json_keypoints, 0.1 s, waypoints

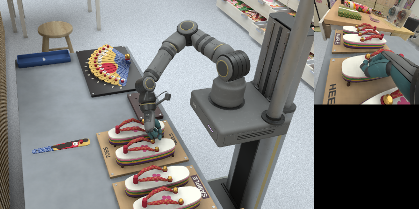R 363 59 46, -41 24 -88, 61 79 -7, 0, tips 29 54 85, 17 35 54, 4 34 54. Base. Camera 733 1031 984, -27 -75 -60, -95 31 5
{"arm": {"points": [411.8, 30.4, 152.1, 356.8, 50.9, 46.9, 369.1, 66.7, 45.5], "thumb": [29.3, 54.3, 85.2], "index": [16.8, 35.2, 53.7], "middle": [4.2, 34.3, 54.1]}, "base": [0.0, 0.0, 0.000]}

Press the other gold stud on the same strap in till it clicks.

{"arm": {"points": [412.1, 25.7, 163.3, 354.9, 45.4, 59.2, 367.1, 61.2, 57.4], "thumb": [28.4, 54.9, 85.2], "middle": [4.6, 36.8, 58.6]}, "base": [0.7, 0.0, 0.000]}
